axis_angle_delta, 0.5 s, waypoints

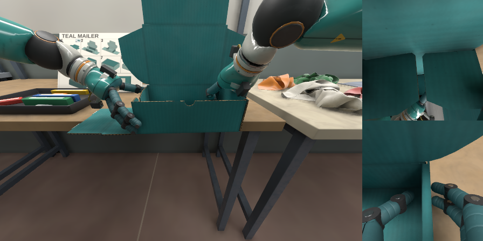R 563 -128 840, 70 4 -72, 7 -100 1, 24, tips 0 -21 145, 12 21 147, -12 20 146. L 507 96 834, 7 -81 -58, 99 -1 14, 126, tips 0 92 134, 12 -91 136, -12 -91 135. Base. Head 0 28. Camera 191 0 962, 88 0 -47, 0 -100 0

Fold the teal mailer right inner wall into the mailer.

right position: -3.7 1.8 6.6; rotation: -0.18 0.97 0.13 18.0; gripper: 3.6; thumb: 0.0 -0.5 0.0; index: 0.0 0.4 0.0; middle: 0.0 0.5 0.0
left position: 0.0 0.0 0.0; rotation: 0.88 -0.26 -0.39 0.1; gripper: 12.6; thumb: 0.0 -0.1 0.1; index: 0.0 0.2 0.1; middle: 0.0 0.1 0.1
base: 0.0 0.0 0.0
